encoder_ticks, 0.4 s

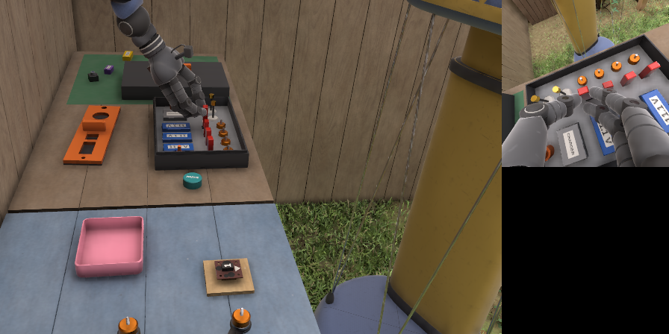R joints 79 56 -117 93 -71 23 82, 517 -428 874, -52 25 -82, 68 70 -22, 7, tips 0 -18 176, 15 15 178, -15 7 177. Torso joints 911. Base. Camera 1038 614 1412, -48 -71 -52, -85 52 7
2948,2690,717,3112,1236,2305,2978,7,0,-18,176,15,15,178,-15,7,177,911,0,0,2048

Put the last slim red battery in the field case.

2942,2667,709,3086,1224,2315,2953,0,0,-15,176,15,11,177,-15,7,177,911,0,0,2048
